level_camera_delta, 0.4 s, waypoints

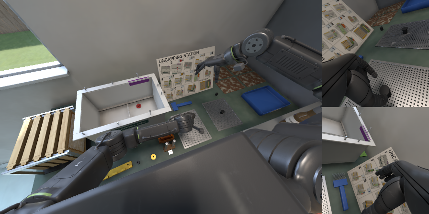R 215 350 396, 0 100 0, -81 0 58, 81, tips 13 -10 103, 18 89 104, 3 90 105, -11 90 102, -24 88 86. L 184 594 263, 25 97 -6, -35 3 -94, 24, tips 12 -14 104, 13 -64 105, 5 -37 62, -9 -34 55, -18 -33 50. Base. Head -19 57. Camera 647, 0 84 54, 100 0 0

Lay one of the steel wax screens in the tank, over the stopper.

R500500500 L502540499500500500501t500500500i500499500m500500500r500500500l501500499 E500500
